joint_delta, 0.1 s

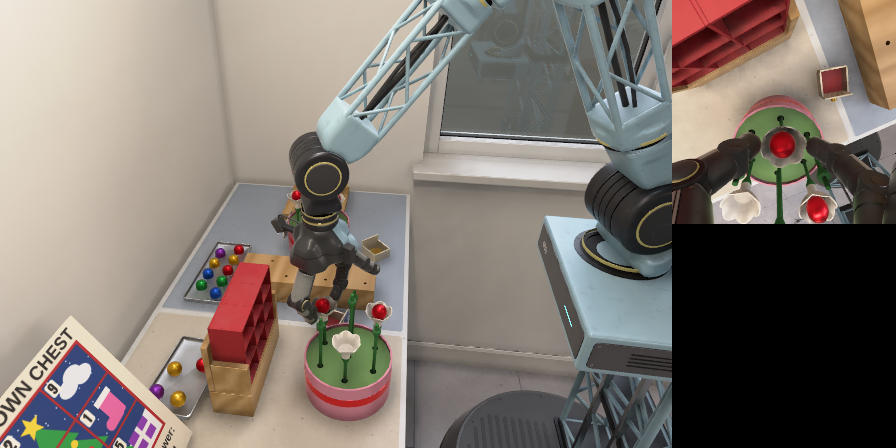R joints -15 24 3 117 -4 41 139, 598 159 182, -2 -3 -100, -47 -88 4, 47, tips 0 -37 176, 30 121 160, 0 34 178, -30 121 160. Torso joints 485. Base. Camera 473 820 786, 13 -83 -54, -99 -16 0

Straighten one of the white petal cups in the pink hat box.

R500500500500500500500483t500503500i500503498m500496500r500503498 B500500500
